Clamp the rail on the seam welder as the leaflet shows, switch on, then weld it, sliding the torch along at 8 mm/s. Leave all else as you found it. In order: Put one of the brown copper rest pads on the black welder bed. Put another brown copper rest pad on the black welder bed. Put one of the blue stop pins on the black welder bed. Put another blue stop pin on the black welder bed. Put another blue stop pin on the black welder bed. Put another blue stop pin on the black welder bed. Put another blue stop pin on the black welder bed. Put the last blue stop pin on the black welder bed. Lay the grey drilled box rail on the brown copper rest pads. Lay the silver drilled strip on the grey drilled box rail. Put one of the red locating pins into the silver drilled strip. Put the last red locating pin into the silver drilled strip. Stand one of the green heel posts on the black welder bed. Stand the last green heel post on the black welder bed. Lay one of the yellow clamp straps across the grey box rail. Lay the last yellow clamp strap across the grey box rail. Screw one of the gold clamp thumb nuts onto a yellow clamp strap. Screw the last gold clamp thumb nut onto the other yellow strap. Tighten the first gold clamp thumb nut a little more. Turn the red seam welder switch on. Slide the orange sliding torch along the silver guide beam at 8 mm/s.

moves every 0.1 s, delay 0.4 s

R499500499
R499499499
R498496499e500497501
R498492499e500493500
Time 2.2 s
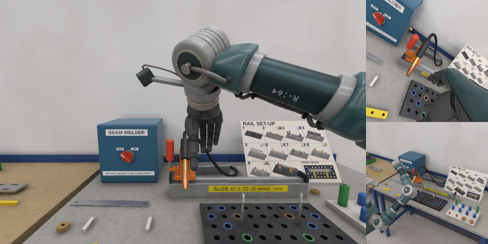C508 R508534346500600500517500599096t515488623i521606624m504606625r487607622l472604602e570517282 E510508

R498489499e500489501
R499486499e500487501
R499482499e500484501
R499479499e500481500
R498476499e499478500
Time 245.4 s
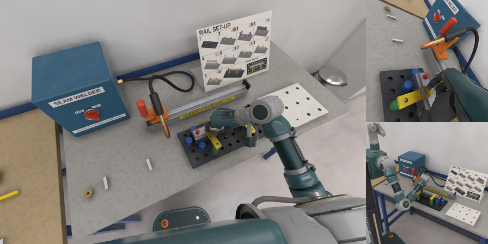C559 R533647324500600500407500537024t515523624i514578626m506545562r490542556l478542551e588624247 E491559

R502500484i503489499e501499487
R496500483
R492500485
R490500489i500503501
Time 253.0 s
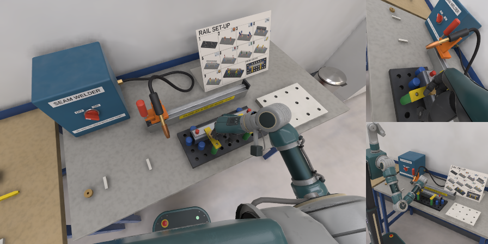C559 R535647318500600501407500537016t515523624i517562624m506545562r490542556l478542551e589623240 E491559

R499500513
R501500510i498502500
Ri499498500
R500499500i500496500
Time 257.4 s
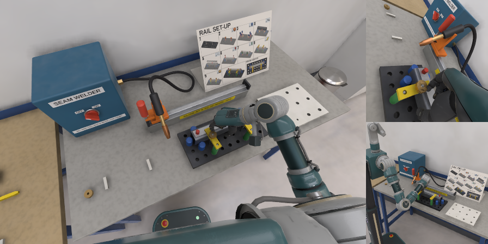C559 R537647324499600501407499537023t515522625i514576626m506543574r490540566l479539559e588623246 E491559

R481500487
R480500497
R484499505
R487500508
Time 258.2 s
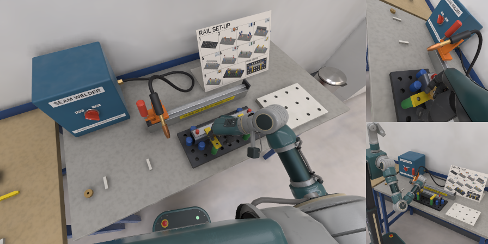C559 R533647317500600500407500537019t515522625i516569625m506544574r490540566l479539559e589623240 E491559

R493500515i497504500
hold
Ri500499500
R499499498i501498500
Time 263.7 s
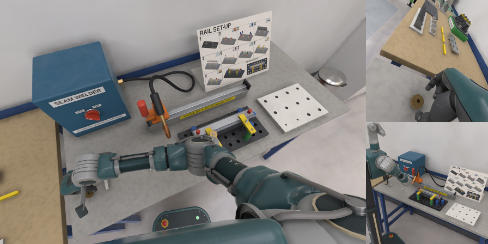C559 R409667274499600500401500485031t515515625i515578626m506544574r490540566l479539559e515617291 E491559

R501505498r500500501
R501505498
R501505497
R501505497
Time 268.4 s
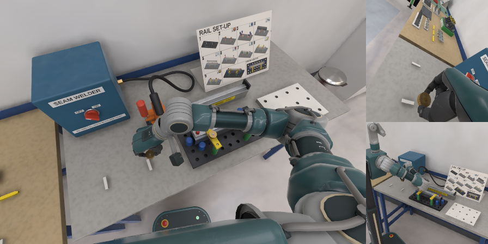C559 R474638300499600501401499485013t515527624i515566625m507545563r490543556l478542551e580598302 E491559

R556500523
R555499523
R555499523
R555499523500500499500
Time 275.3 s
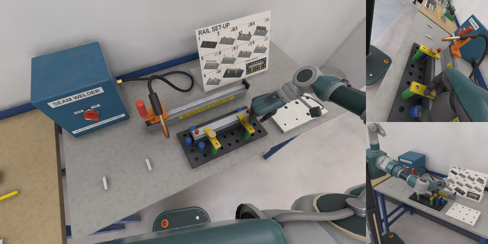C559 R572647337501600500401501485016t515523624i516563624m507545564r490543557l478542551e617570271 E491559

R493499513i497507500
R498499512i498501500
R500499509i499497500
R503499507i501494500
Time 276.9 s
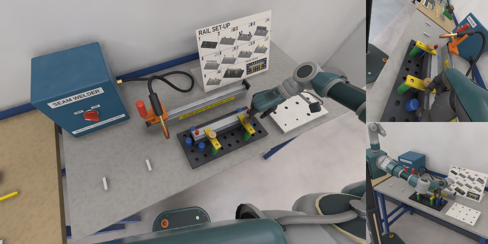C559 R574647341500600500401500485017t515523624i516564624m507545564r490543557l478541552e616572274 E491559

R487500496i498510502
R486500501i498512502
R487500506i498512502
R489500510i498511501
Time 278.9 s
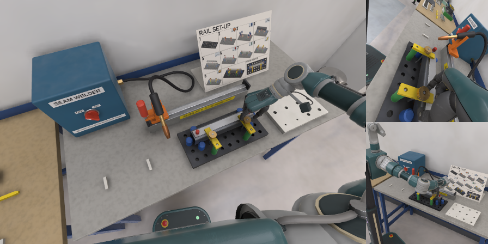C559 R568647342500600500401500485023t515523624i514577626m507545564r490543557l478541552e615574276 E491559

R509499488
R503499486i500501500m500499501r500499501
R499499487i500507501m500500502r500500502l501500502
R497500488i499509502m500500502r500500502
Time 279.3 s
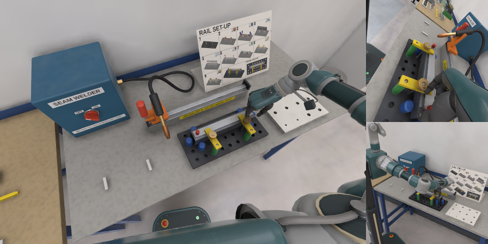C559 R572647344500600500401500485018t515523624i515567625m507545564r490543557l478541552e615574276 E491559

R494500489i499510502m500500502r500499501
R491501490i499511502
R487501493i499512502
R486500497i499513502
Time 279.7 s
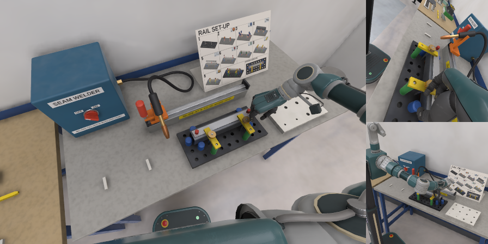C559 R574647340500600500401501485016t515523624i516563624m507544565r490542559l478541553e616572273 E491559

R485500502i498514502
R487500506i498511501
R490500510e496503508
R494499510i498502499
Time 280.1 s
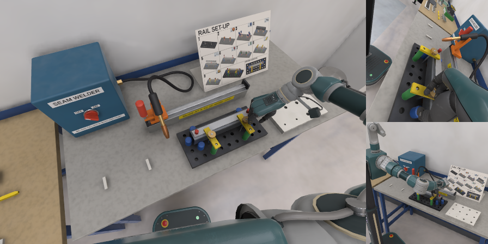C559 R571647336501600500401501485018t515523624i516566625m507544567r490541559l478541554e617571272 E491559

R498499509i499498499
R500499507i500495499
R503499508i501493500
R505499508i501492500
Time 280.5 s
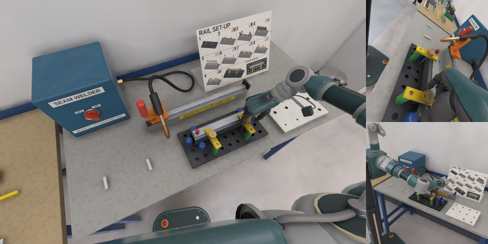C559 R567648339501600500401501485024t515523624i514580626m507544567r490541559l478541554e616572273 E491559

R508500507i502491500
R511500504i502489499
R514500499i502489499
R513499493i502488498
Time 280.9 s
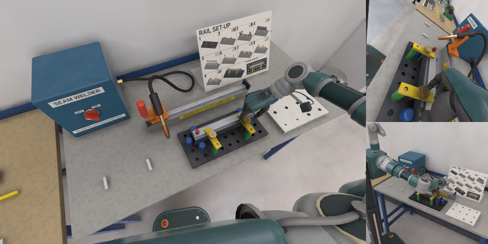C559 R568647342500600500401500485024t515523624i514579626m507544567r490541559l478541554e615573276 E491559

R510499487
R505500484i502494499
R500500484i501500500
R496500486i500503501
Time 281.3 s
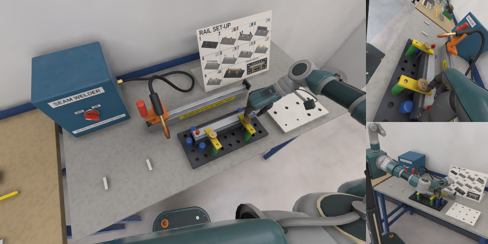C559 R572647344500600500401500485021t515523624i514573626m507544567r490541559l478541554e615574276 E491559

R493500489i500505501
R492500491i499507502
R489500493i499508502
R487500496i499510502
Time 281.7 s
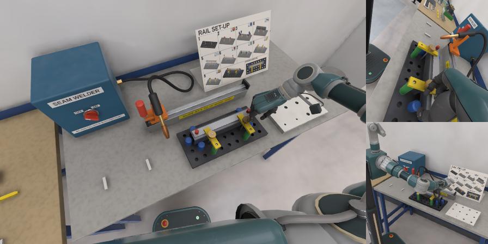C559 R574647340500600500401500485016t515523624i516563624m507544567r490541559l478541554e616571273 E491559

R486500501i498512502
R487500506i498513501
R490500510i497512501
R492499513i497509500
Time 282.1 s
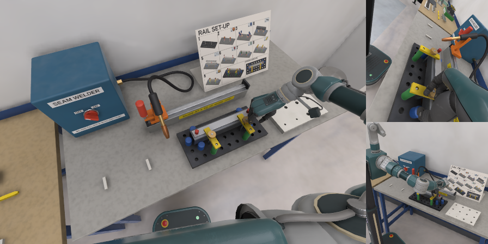C559 R571647336501600500401501485016t515523624i516563624m507544567r490541559l478541554e617570272 E491559

R497499513i497503500
R500499510i499499500
R503499508i501495500
R505499506i502493500
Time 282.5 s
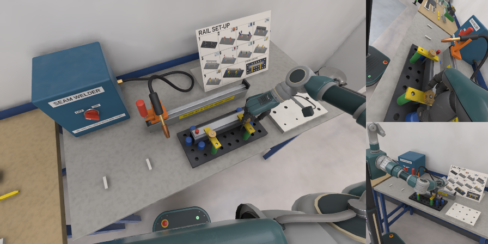C559 R567648338500600500401500484023t515523624i515578626m507544567r490541559l478541554e616572274 E491559

R508499505i502492499
R511499503i502491499
R513500500i502489499
R514500494i502488499
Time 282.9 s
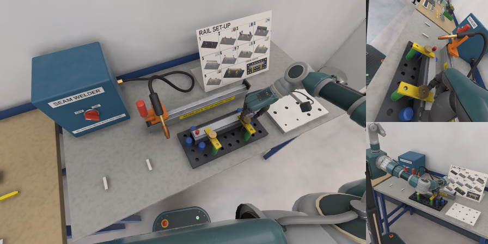C559 R568647342500600500401500485024t515523624i514578626m507544567r490541559l478541554e615574276 E491559

R511499488i502488499
R506499484m500500501r500500501l500499500
R500499483
R496499486i501502500
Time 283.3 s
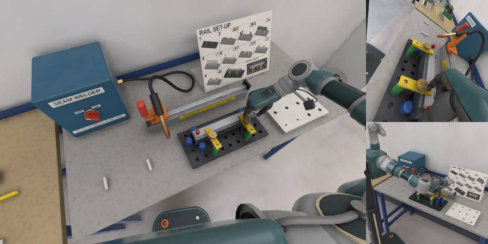C559 R572647344500600500401500485022t515523624i514574626m507544567r490541559l478541554e615574276 E491559

R493500489i500504500
R491500491i500506501
R489500493i499507501
R488500497i499509502
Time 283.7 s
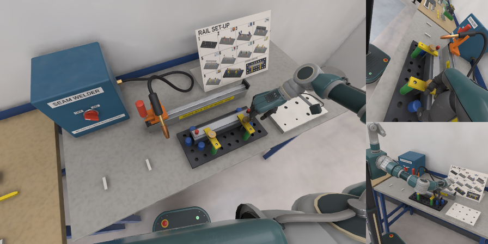C559 R574647340500600500401500485016t515523624i516564624m507544568r490541560l478540554e616572273 E491559

R487500501i498511502
R486499506i498512502
R484499509i497512501
R482499511i497511501e495504510
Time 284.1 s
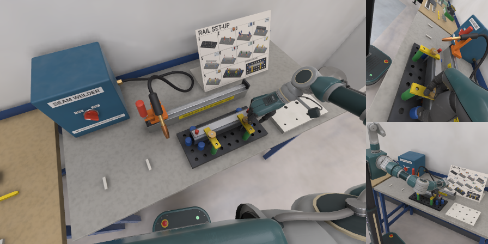C559 R571647336501600500401501485016t515523624i517563624m507544568r490541560l478540554e617570271 E491559

R488500507i498504500
R495499501t500500501i500496500m500499503r500500502l500500502
Ri501494500m499499504r500500503l501499503
Rm499500505r500500503l501498503
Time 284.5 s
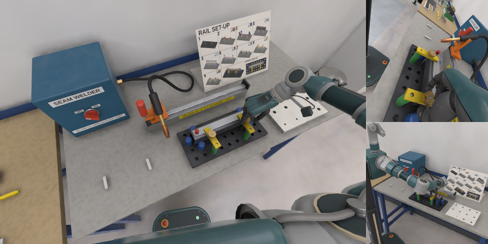C559 R566647338500600500401500485022t515523624i515576626m507544568r490541560l478540554e616572274 E491559

Ri501497500m500500502l501499503
Rm500500502r500500502
Rr500500502
R498500500l500500501
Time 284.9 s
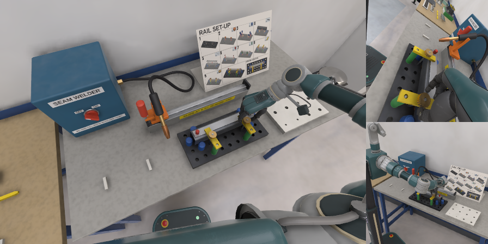C559 R564647339501600500401500485021t515523625i515573626m506543571r490541562l478539556e616572275 E491559

Rr500499501
R498499499
hold
hold
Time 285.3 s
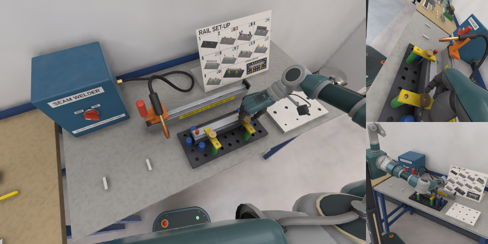C559 R564647339500600500401500485020t515523625i515572626m506543573r490541565l479539559e616572275 E491559

hold
R505500503
R510500508
R511499510
R509499509i500497499
R510499507i500494499
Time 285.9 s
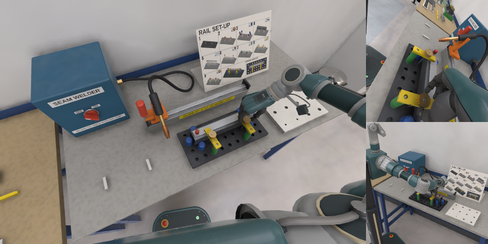C559 R564647339500600500401500485020t515523625i515572626m506543574r490540566l479539559e615572275 E491559

R512500504i500492499
R514500499i501491499
R513499493i502490499
R510499488
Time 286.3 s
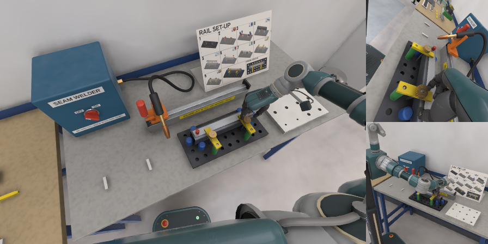C559 R568647343500600500401500485022t515523625i515577626m506543574r490540566l479539559e615574277 E491559

R505500484i502492499m500501501
R500500482i501497499
R496500484i501502500
R493500488i500504501
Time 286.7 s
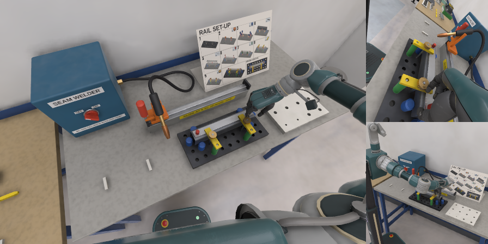C559 R573647344500600501401500486019t515523625i514571625m506543573r490540566l479539559e615573275 E491559

R491501491i500506501
R489500494i499508501
R487500496t500499500i498510502
R486500500i498513503
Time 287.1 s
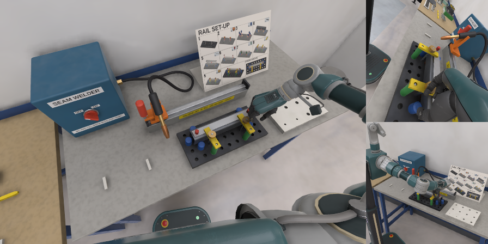C559 R573647339501600500401501485016t515523625i516564624m506544574r490540566l479539559e617571273 E491559

R485500505i497515503
R483500509i497515502
R482499512i496514501
R488499508i498505500
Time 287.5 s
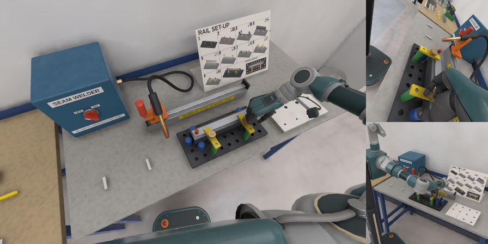C559 R570647336501600500401501485016t515522625i517562624m506544574r490540566l479539559e617570272 E491559

Ri500496500
Ri501493500
R500499497i501493499
hold
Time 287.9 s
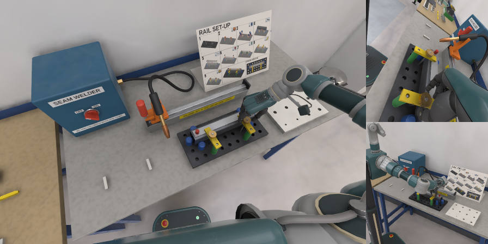C559 R564647339501600500401500485024t515522625i514579626m506544574r490540566l479539559e616573274 E491559

hold
Rt500497500i500502500
R499498499t500492500i500508500
R499495498t500490500i500510500
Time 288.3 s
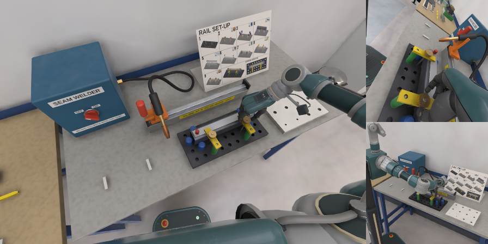C559 R564647339500600500401500485021t515522625i515572626m506544574r490540566l479539559e615573275 E491559

R499492498
R499491499
R499491499
R499494499
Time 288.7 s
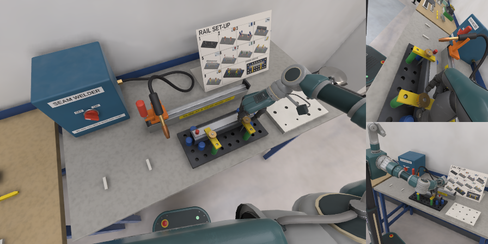C559 R564647339500600500401500485029t515517625i515577625m506544574r490540566l479539559e615573275 E491559

hold
hold
Ri500501500
Rt500497500i501504501m500500504
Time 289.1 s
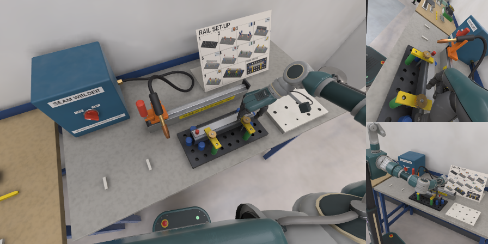C559 R564644339500600500401500485036t515512625i515582625m506544574r490540566l479539559e616572274 E491559

Rt500490500i503512501m499503521
Rt500483500i505518500m498524542
Rt500481498i506517498m500548542
Rt500487498i506511498m501556526
Rm502535507
Rm501518500
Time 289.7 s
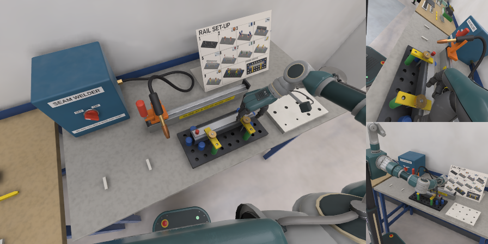C559 R564644339500600500401500485048t515505625i517591626m506544590r490540566l479539559e616572274 E491559

hold
hold
hold
Rt500510501i500495501m500493500
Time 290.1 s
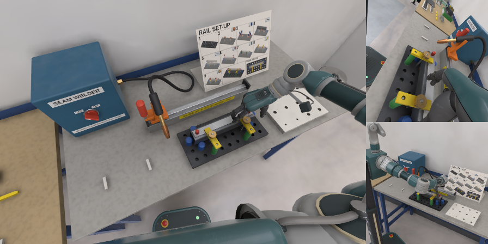C559 R564644339500600500401500485096t515488623i524606624m506601625r490540566l479539559e616572274 E491559

R499498499t500515501i500489501m500488500
Rt500514501i500486501m500487501
Rt500512500i500488500m500488500
Rt500512500i500488500m500488500
Rt500506500i500489500m500488500
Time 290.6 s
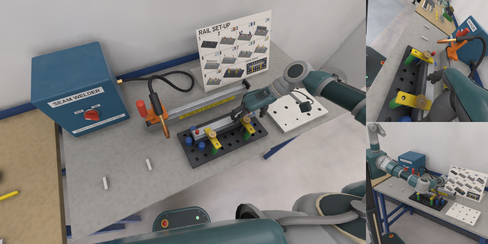C559 R564644339500600500401500485093t515494624i524602625m506602625r490540566l479539559e616572274 E491559

Rt500505500i500495500m500495500
Rt500499500i500501500
Rt500505500i500498500m500498500
Rt500501500
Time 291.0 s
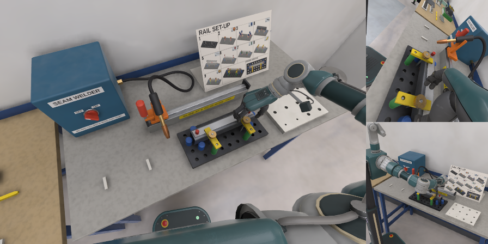C559 R564643339500600500401500485060t515511624i524585626m506585625r490540566l479539559e616572274 E491559

Rt500503500i500498500
Rt501510499i500495500m500494499r500501498l500501498
Rt501500500i500499500m500500499r500500501l500501500
Rt500497500m500501500r500500501l500500501
hold
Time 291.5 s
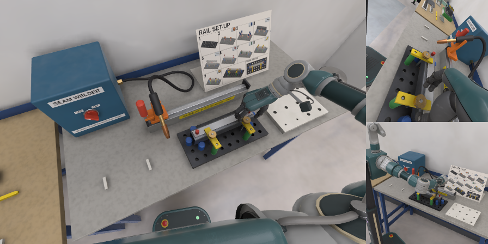C559 R564643339500600500401500485051t515514625i524580626m506580625r490540566l479539559e616572274 E491559

hold
hold
R499504498t500503500i500497500m500497500
R499508498t500505500i500495500m500495500
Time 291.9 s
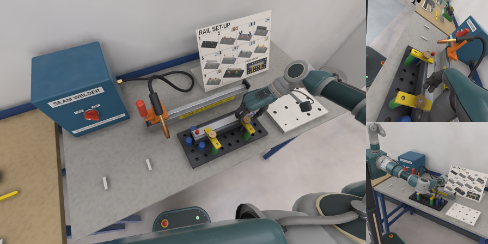C559 R564643339500600500401500485047t515516624i524578626m506578625r490540566l478539559e616572274 E491559

R499511498t500505500i500495500m500495500
R499510499t500505500i500494500m500495500
R499506499t500504500i500494500m500495500
R499502499t500504500i500494500m500495500
Rt500504500i500494500m500495500
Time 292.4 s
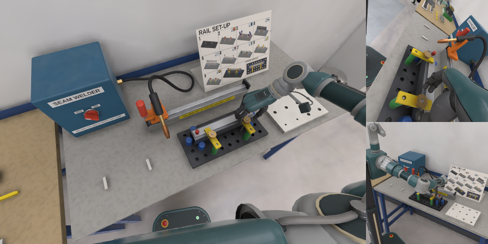C559 R564645339500600500401500485045t515517624i524576626m506576625r490540566l478539560e616572274 E491559

Rt500504500i500494500m500495500
Rt500504500i500494500m500495500
R499499499500502500500t499500500i500499500m500495500
R499499499500514500500m500498500
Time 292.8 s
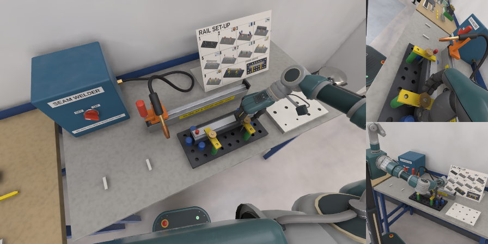C559 R564648339500600500401500485032t515522624i524569626m506570625r490540566l478539560e615573275 E491559

R500499499501528500500t501514497i499492498m500495498r500500499l501500499
R500499498501537500500t503527492i498486495m500491495r500500497l501500497
R500499498501538500500t505534487i497482493m499486493
R499499499501538500500t506533487i497481493m499484493r500500497l501500497
